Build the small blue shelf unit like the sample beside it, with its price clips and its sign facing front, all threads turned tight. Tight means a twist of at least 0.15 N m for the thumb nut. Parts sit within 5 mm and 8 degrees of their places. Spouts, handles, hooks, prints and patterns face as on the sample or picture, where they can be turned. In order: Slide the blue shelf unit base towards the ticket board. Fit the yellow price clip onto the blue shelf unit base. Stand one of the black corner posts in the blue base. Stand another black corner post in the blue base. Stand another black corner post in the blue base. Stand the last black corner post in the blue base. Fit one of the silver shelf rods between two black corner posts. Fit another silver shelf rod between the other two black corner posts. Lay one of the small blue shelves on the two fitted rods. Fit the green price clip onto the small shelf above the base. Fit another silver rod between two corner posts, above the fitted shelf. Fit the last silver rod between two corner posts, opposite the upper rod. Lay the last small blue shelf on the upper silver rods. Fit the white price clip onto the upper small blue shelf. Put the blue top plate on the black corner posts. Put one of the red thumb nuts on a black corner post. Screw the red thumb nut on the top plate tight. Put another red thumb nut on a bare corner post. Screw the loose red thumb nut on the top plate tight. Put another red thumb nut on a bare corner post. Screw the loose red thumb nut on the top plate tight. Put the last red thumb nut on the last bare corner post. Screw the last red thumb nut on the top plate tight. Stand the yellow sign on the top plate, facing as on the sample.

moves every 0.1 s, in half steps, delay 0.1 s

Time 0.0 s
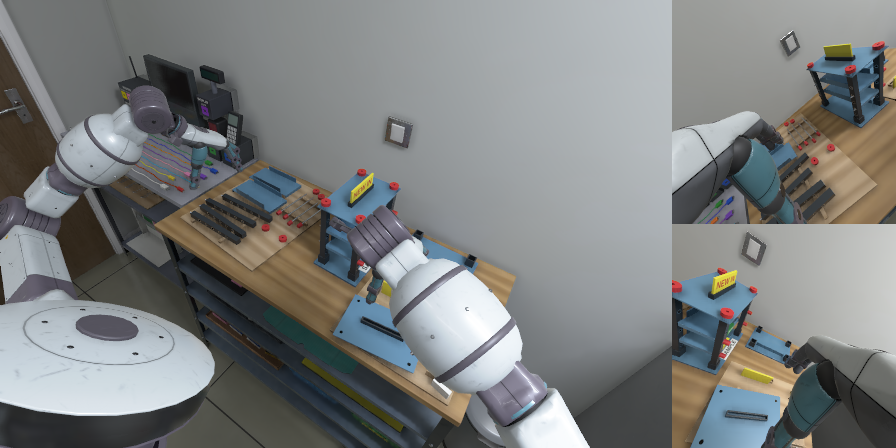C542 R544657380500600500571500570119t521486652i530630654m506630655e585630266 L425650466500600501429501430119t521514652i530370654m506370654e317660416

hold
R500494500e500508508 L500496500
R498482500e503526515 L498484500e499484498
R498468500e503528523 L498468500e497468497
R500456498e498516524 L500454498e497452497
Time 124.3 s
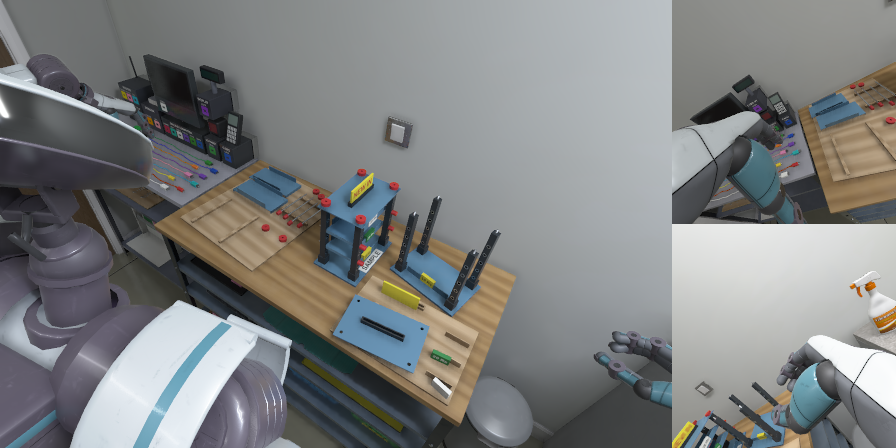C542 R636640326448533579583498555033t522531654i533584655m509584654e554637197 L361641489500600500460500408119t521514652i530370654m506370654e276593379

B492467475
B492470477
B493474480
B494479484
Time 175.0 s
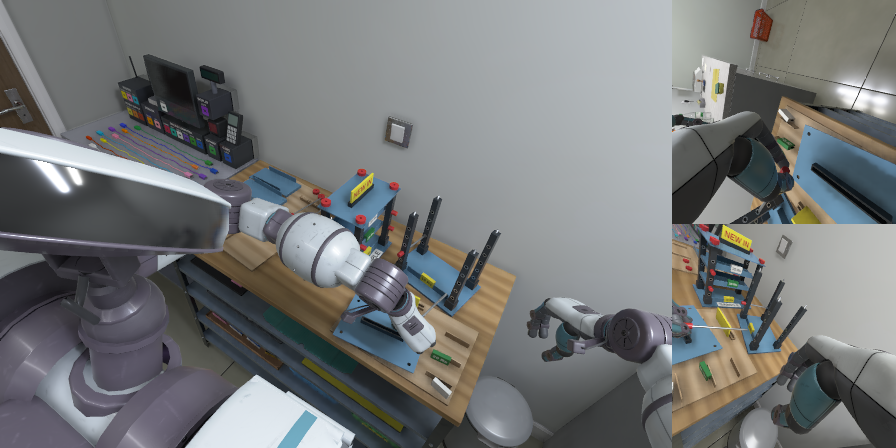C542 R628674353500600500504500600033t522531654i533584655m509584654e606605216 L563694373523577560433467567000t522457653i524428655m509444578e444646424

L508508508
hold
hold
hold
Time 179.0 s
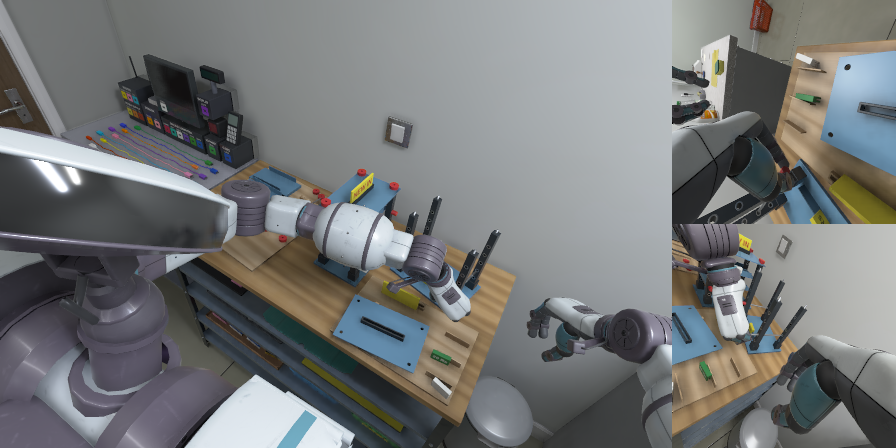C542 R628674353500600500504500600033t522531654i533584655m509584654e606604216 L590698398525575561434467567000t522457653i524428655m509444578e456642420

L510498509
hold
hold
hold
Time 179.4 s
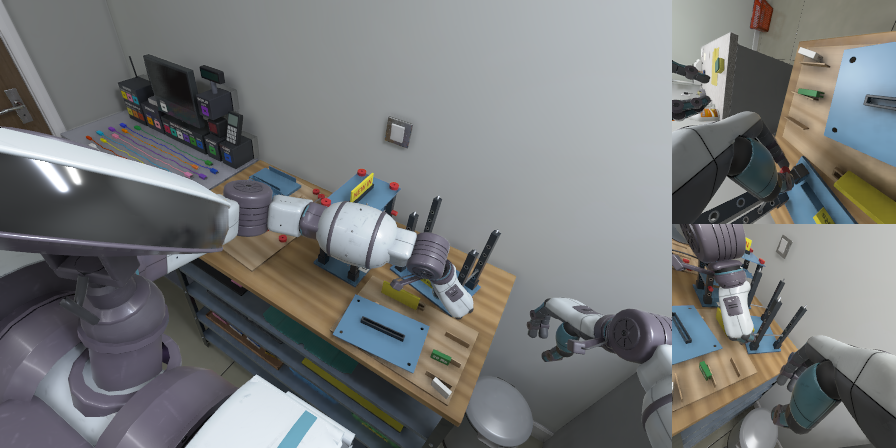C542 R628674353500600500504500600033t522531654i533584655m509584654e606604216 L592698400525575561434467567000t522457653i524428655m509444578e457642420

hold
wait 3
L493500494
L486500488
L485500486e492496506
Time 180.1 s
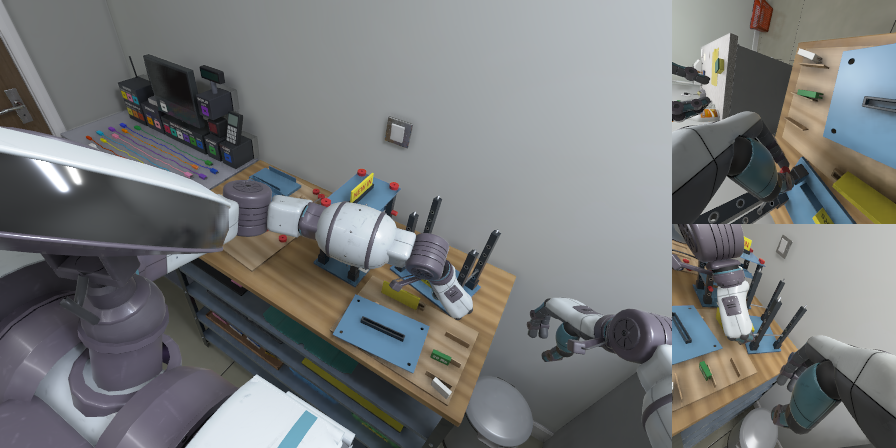C542 R628674353500600500504500600033t522531654i533584655m509584654e606604216 L591698399525575561434467567000t522457653i524428655m509444578e457642420

L487500487
L492500492
hold
hold
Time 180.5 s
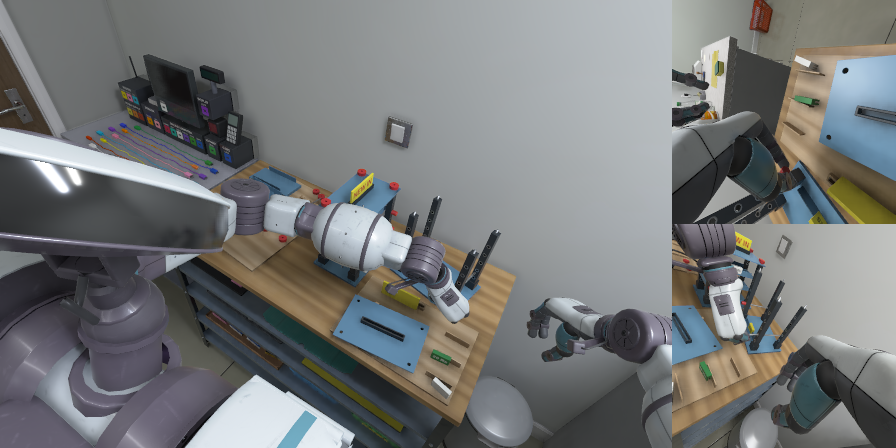C542 R628674353500600500504500600033t522531654i533584655m509584654e606605216 L589698397526575561434467567000t522457653i524428655m509444578e455642421

hold
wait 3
L501502504503506497500
L502504511506510493500
L503506513505508495500
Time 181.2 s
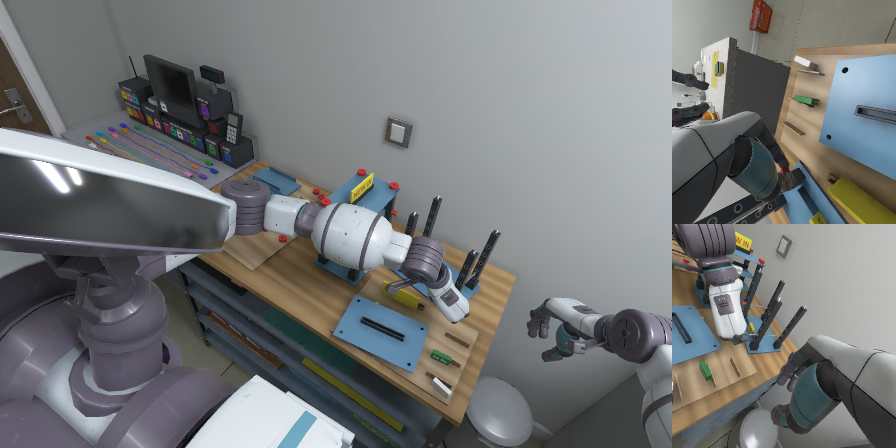C542 R628674353500600500504500600033t522531654i533584655m509584654e606605216 L589698397527574561435467568000t522457653i524428655m509444578e455642421

L507504512503504497500
L512500509502502499500
L510500509
L507500506
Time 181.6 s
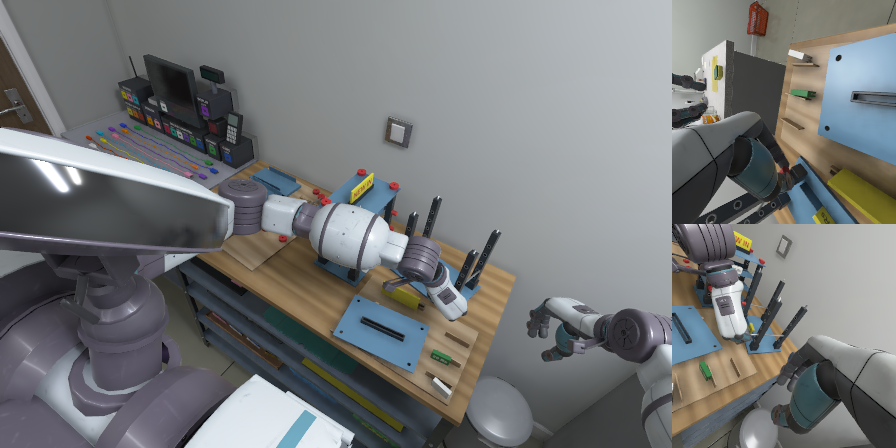C542 R627674353500600500504500600033t522531654i533584655m509584654e606605216 L591699400531572562436467570000t522457653i524428655m509444578e454642421

hold
hold
hold
hold
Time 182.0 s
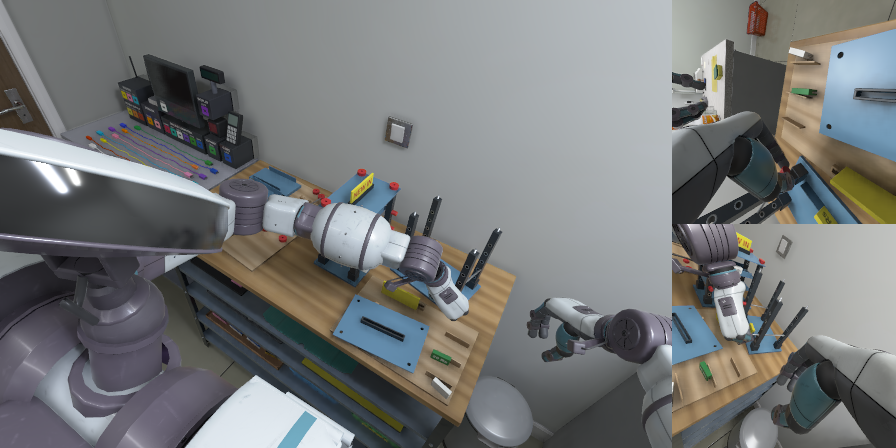C542 R628674353500600500504500600033t522531654i533584655m509584654e606605216 L591699400532571562437467570000t523457653i524428655m509444578e454642421

hold
hold
L493500494
L486500488
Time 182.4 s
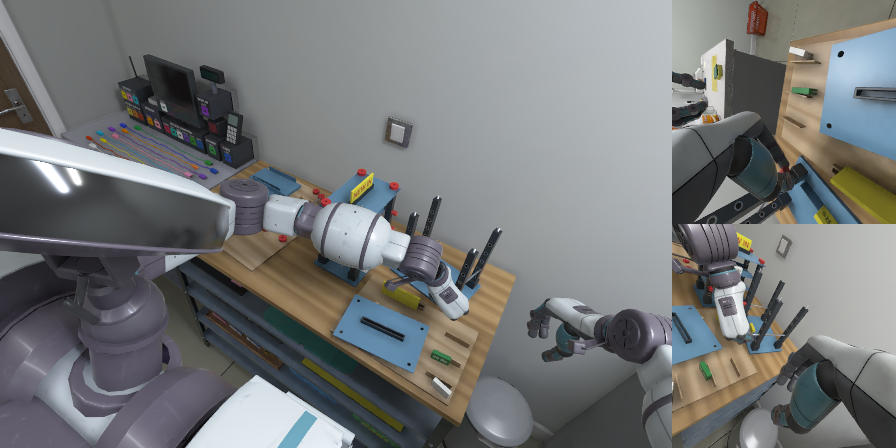C542 R628674353500600500504500600033t522531654i533584655m509584654e606605216 L592699400532571563436467570000t522457653i524428655m509444578e454642421

L488500489
hold
hold
L500500500
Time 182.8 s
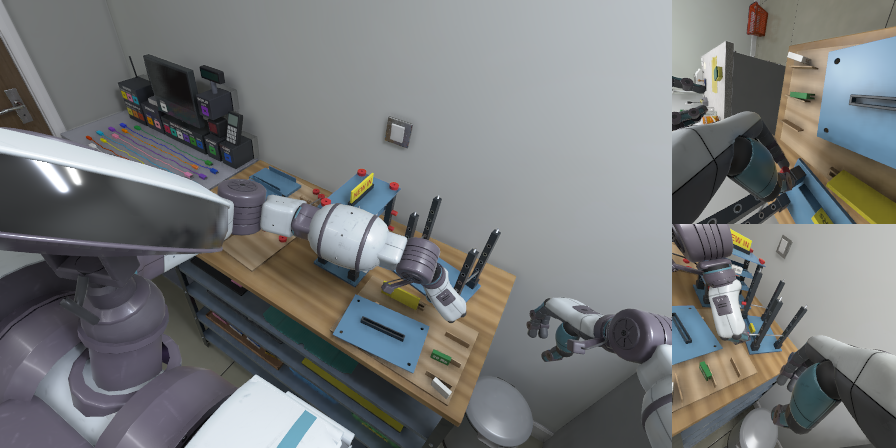C542 R628674353500600500504500600033t522531654i533584655m509584654e606605216 L590698399532571563436467570000t522457653i524428655m509444578e453643421

hold
hold
hold
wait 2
L506496501495494505500
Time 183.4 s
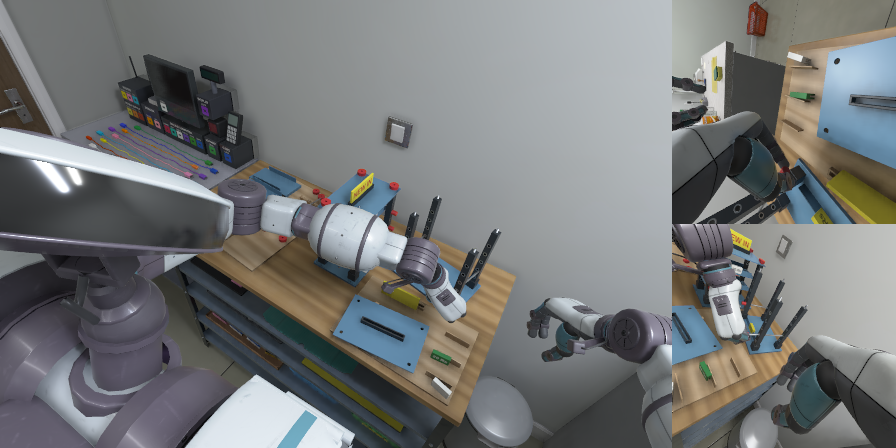C542 R628674353500600500504500600033t522531654i533584655m509584654e606605216 L590699399532571563436467570000t522457653i524428655m509444578e453643421

L512492501492490508500
L516490504492490508500
L513496505494492507500
L512496509
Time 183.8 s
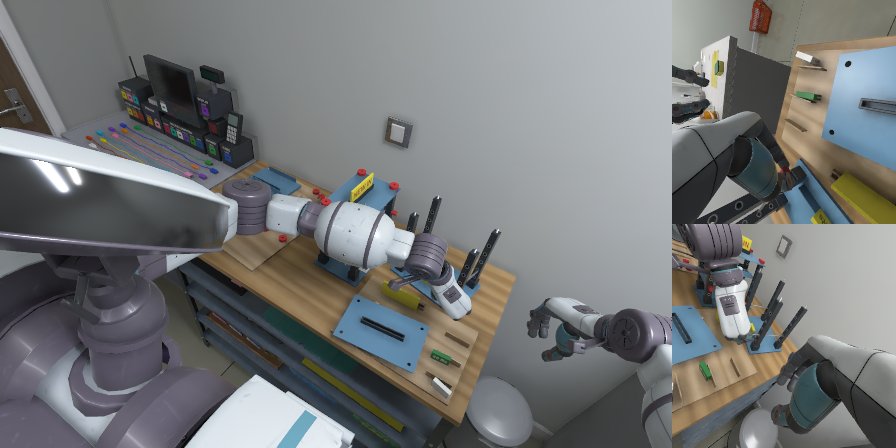C542 R628674353500600500504500600033t522531654i533584655m509584654e606604216 L591698399525576561434467568000t522457653i524428655m509444578e457641420

L510498511
L506500508
hold
hold
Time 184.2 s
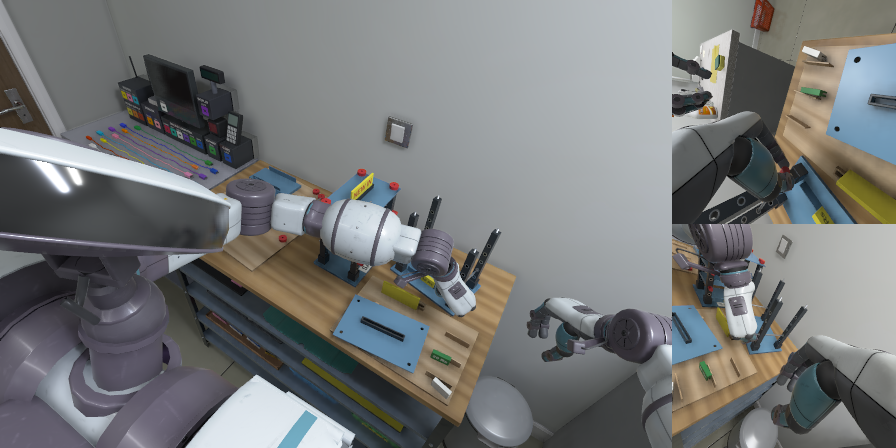C542 R628674353500600500504500600033t522531654i533584655m509584654e606605216 L593697401523577560434467567000t522457653i524428655m509444578e459641419

hold
hold
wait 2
L493500494
L486500488
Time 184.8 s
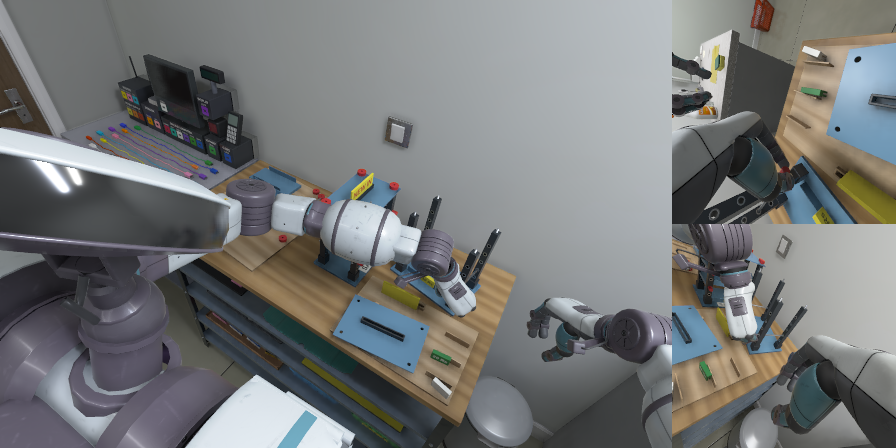C542 R628674353500600500504500600033t522531654i533584655m509584654e606605216 L593697400523577560434467567000t522457653i524428655m509444578e459641419

L483500486
L485498486
L490500491
L497500497
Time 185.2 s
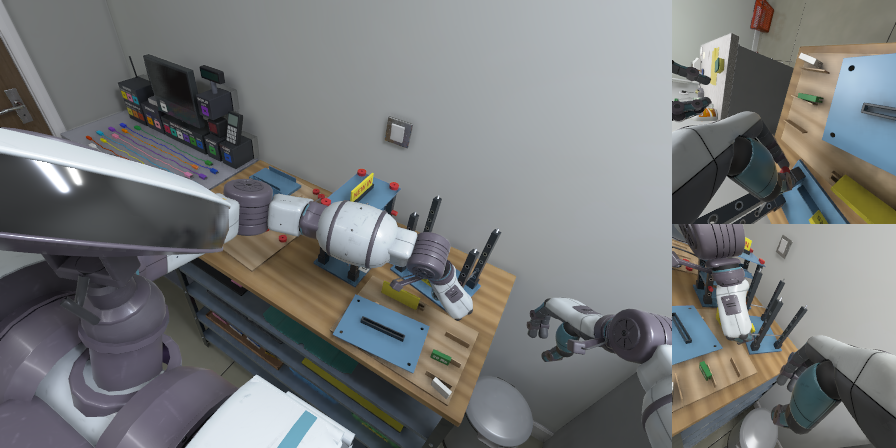C542 R628674353500600500504500600033t522531654i533584655m509584654e606605216 L590697398523576560434467567000t522457653i524428655m509444578e457641420

hold
hold
hold
hold
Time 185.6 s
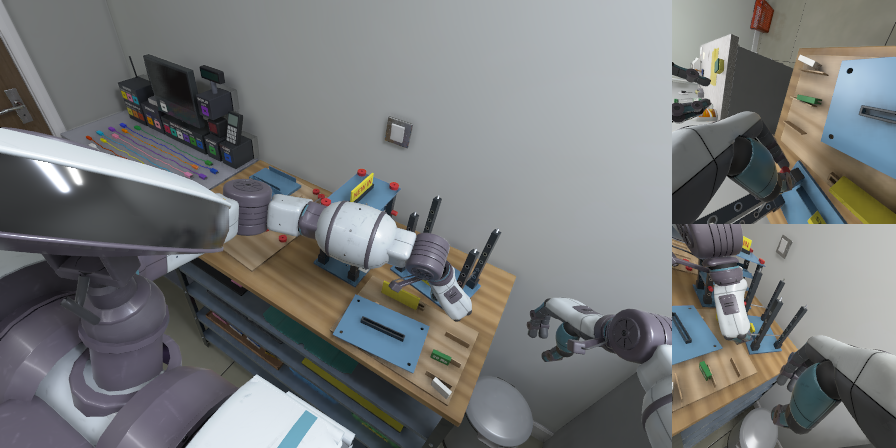C542 R628674353500600500504500600033t522531654i533584655m509584654e606605216 L590697397523577560434467567000t522457653i524428655m509444578e457641420

hold
L503502505502502499500t503476491i503521492
L506504510503506497500
L509502513
L510500511500502498500
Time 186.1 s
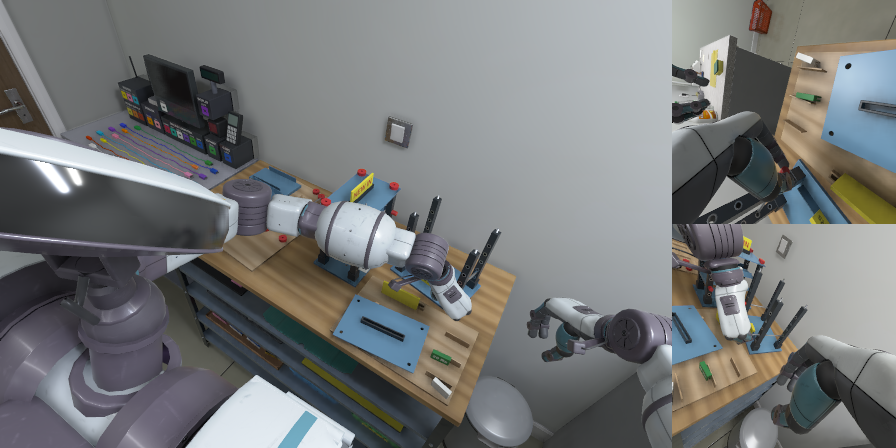C542 R628674353500600500504500600033t522531654i533584655m509584654e606605216 L591698399525575561435467568000t522457653i524428655m509444578e457642420

L510500509
L508500508
L507500506
hold
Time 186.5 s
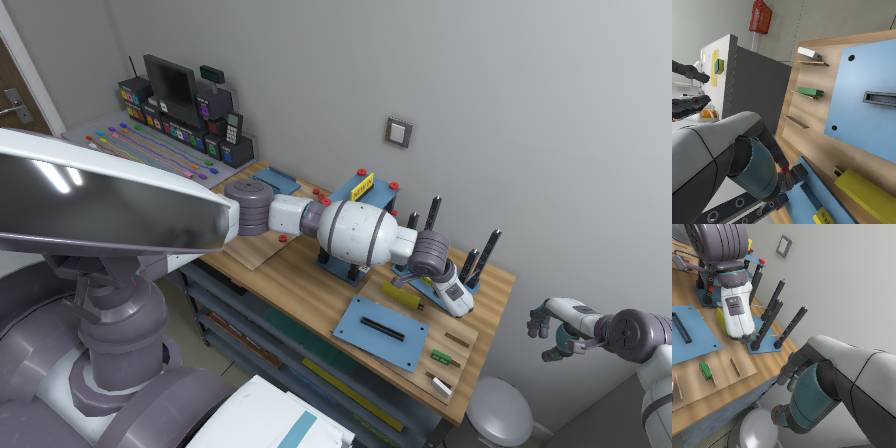C542 R628674353500600500504500600033t522531654i533584655m509584654e606605216 L593698401526575560435467569000t522457653i524428655m509444578e457641420

hold
hold
hold
hold
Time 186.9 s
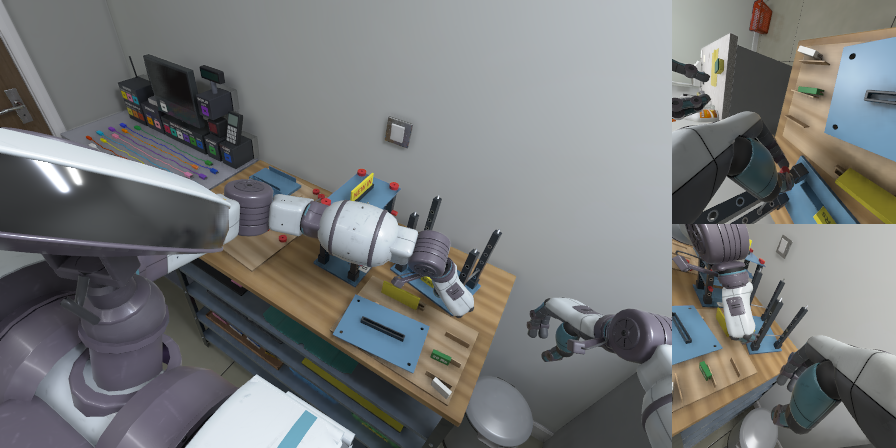C542 R628674353500600500504500600033t522531654i533584655m509584654e606605216 L593698401526575561435467569000t522456653i524428655m509444578e458641420

hold
L493498494e495494503
L486498488e490494506
L483498486
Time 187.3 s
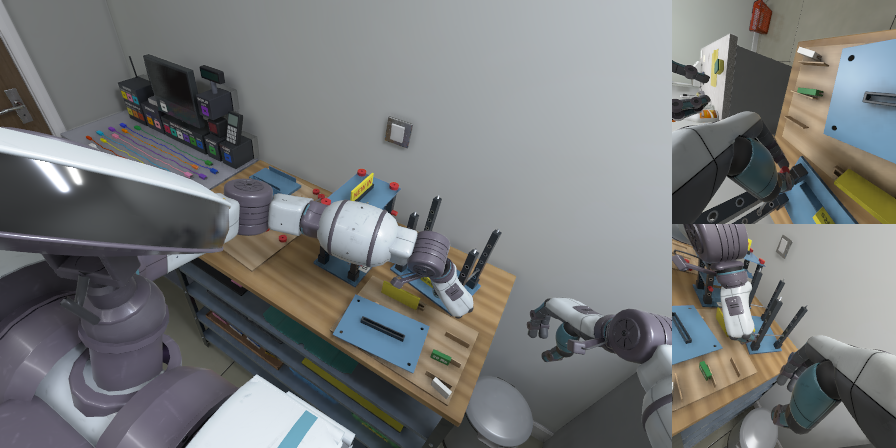C542 R628674353500600500504500600033t522531654i533584655m509584654e606604216 L592698400526575561435467568000t522456653i524428655m509444578e457641420

L485502484
L492500492
hold
hold
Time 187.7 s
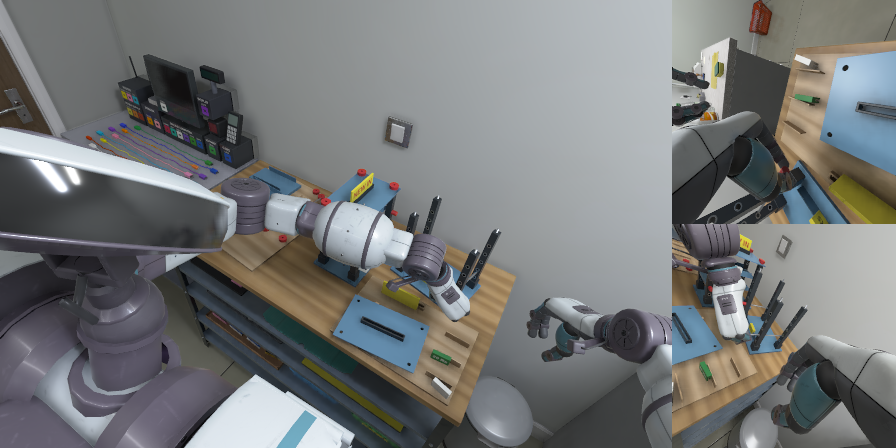C542 R628674353500600500504500600033t522531654i533584655m509584654e606604216 L590698398526575561435467569000t522456653i524428655m509444578e456641421

hold
hold
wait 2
L508498500498492501500
L516496502497486503500
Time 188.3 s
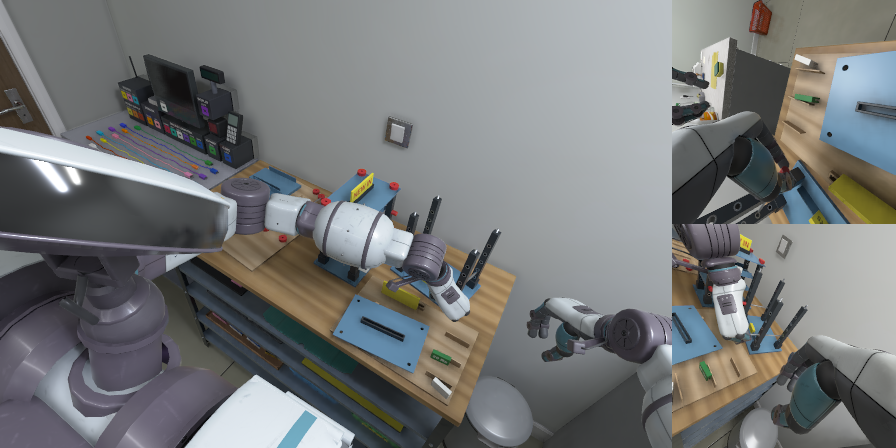C542 R628674353500600500504500600033t522531654i533584655m509584654e606604216 L590698398525575561435467568000t522456653i524428655m509444578e456641421

L518494502497488503500
L515496506497492503500
L512498509
L510500511
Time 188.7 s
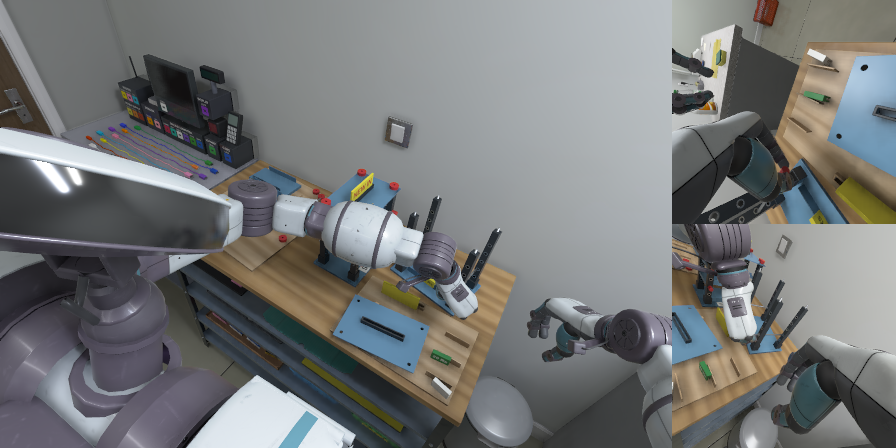C542 R628674353500600500504500600033t522531654i533584655m509584654e606604216 L593697399518578560430467564000t522456653i524428655m509444578e460641418

hold
L504500507
hold
hold
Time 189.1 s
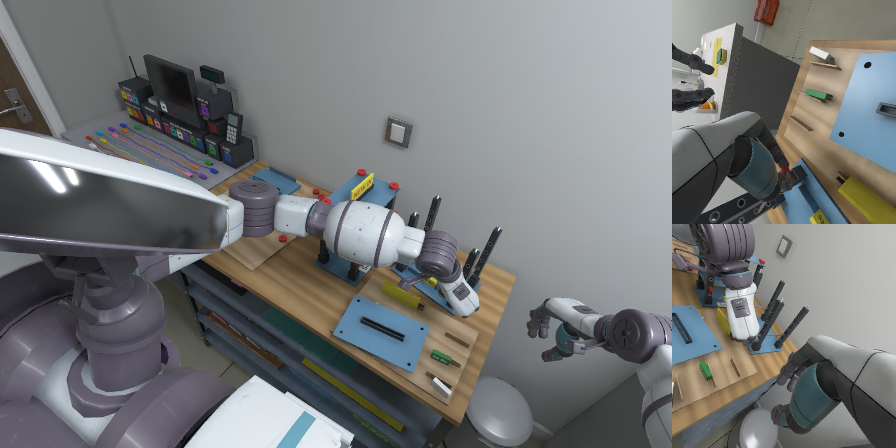C542 R627674353500600500504500600033t522531654i533584655m509584654e606604216 L594697399518578560430467564000t522456653i524428655m509444578e461640418

hold
hold
hold
L493500494
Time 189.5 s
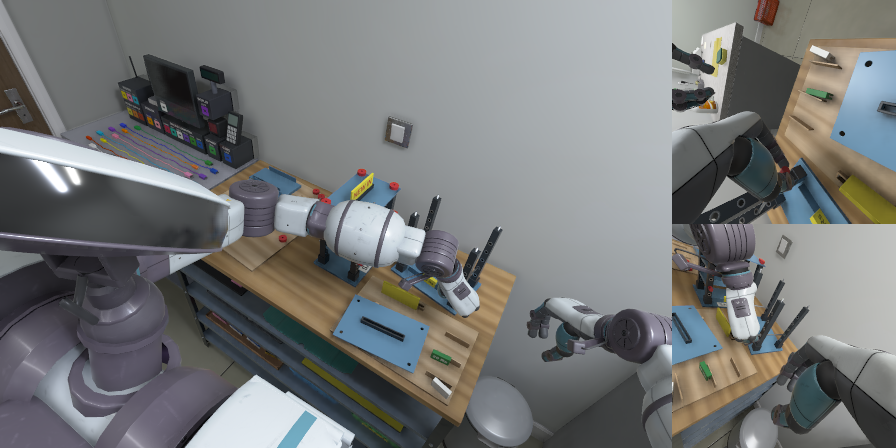C542 R628674353500600500504500600033t522531654i533584655m509584654e606604216 L594697400518578560430467564000t522456653i524428655m509444578e461640418

L486500488
L488500489
L495500495
hold
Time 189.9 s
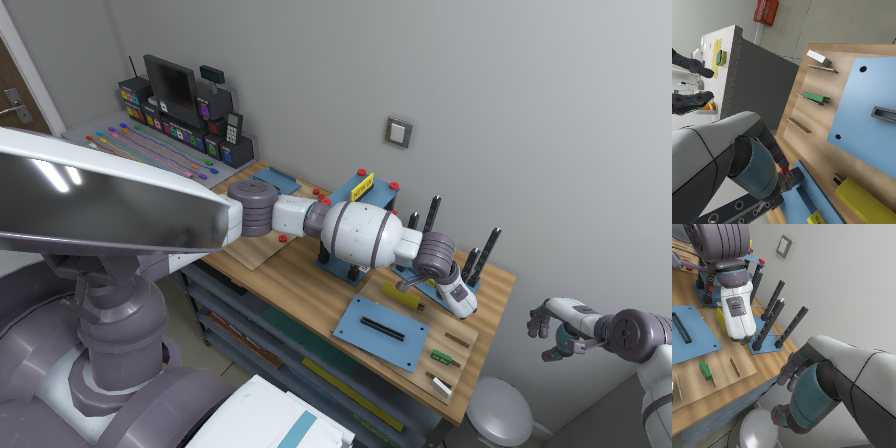C542 R628674353500600500504500600033t522531654i533584655m509584654e606604216 L592697398519578560430467564000t522456653i524428655m509444578e460641419

hold
hold
hold
hold
hold
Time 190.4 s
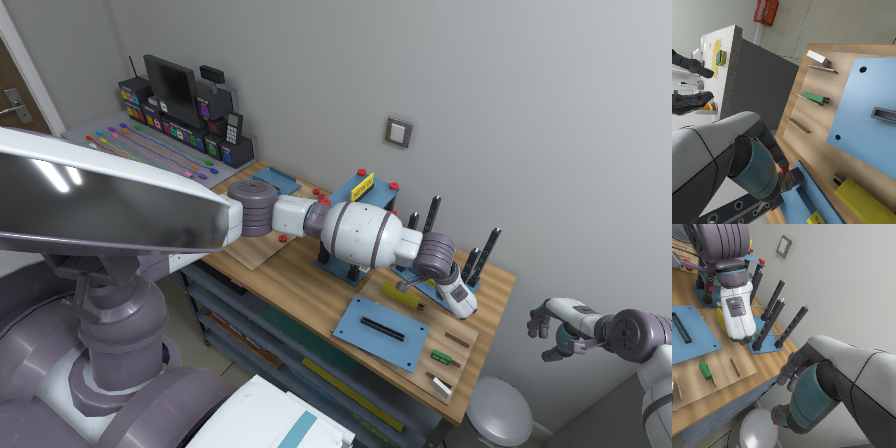C542 R628674353500600500504500600033t522531654i533584655m509584654e606604216 L592697398519578560430467564000t522456653i524428655m509444578e460641418

hold
L501502504503502497500
L504506507508504494500
L506506510
L508502510503502497500
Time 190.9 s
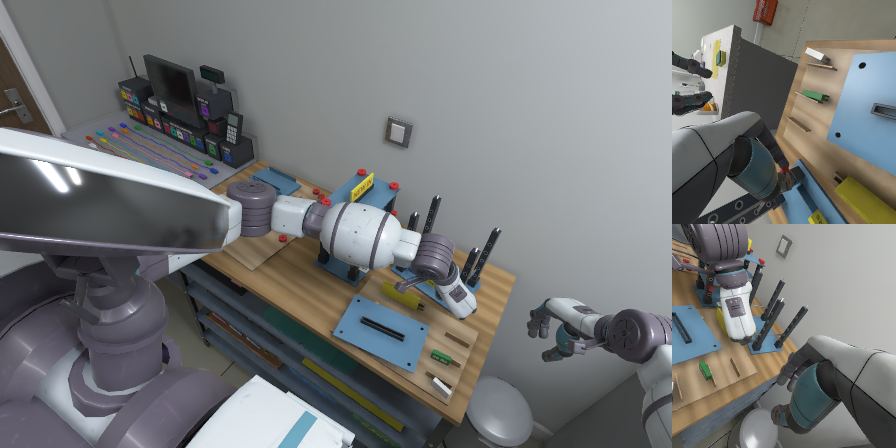C542 R628674353500600500504500600033t522531654i533584655m509584654e606604216 L593698399521576562430467564000t522456653i524428655m509444578e459641419

L510498511
L508500510
L507498506
hold
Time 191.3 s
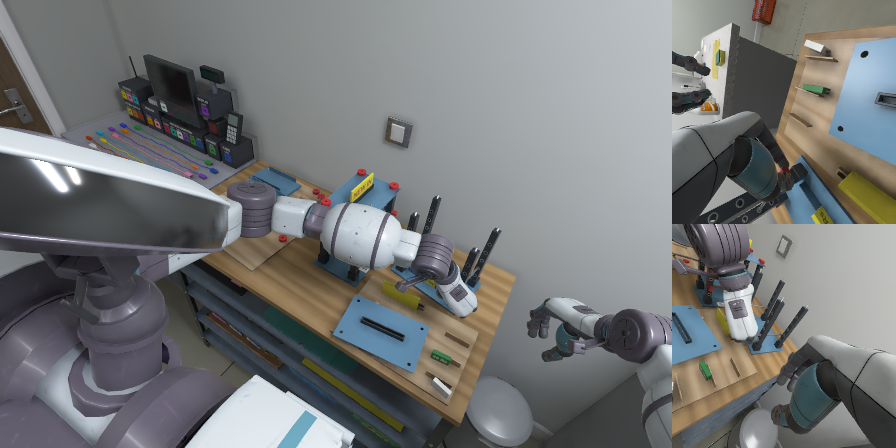C542 R628674353500600500504500600033t522531654i533584655m509584654e606604216 L594698401523575563431467564000t521456653i524428655m509444578e460642418

hold
hold
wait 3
L493500494
L486500488
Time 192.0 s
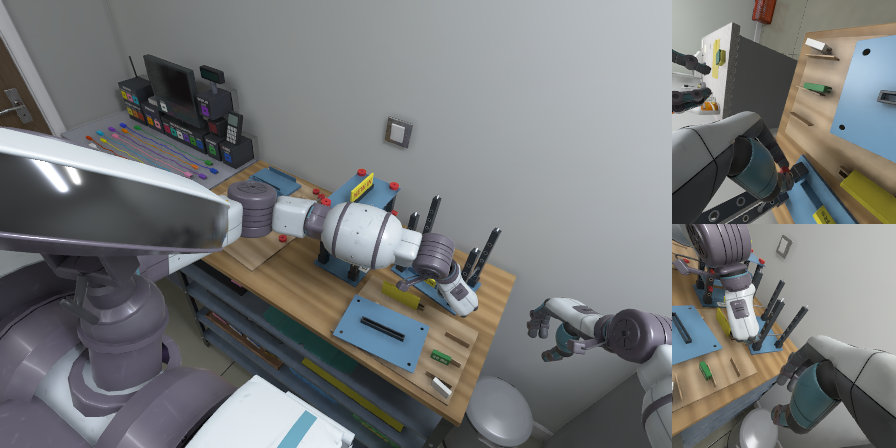C542 R628674353500600500504500600033t522531654i533584655m509584654e606604216 L595698401523575563431467564000t521456653i524428655m509444578e460641418

L483500484
L485500486
L492500492
hold
